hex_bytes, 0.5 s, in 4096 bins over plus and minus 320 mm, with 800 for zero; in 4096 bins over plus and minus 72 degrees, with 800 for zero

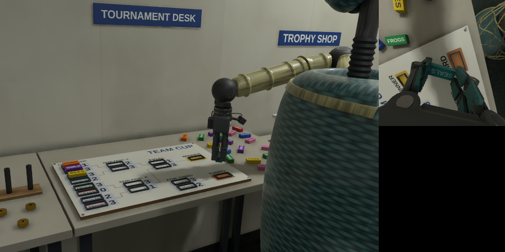R 134 475 1234, 1 100 1, -16 1 -99, 55. Base. Camera 545, 2 29 96, 100 -5 0

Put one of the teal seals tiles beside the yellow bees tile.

4D799E7FE7F68029A49B0800800800
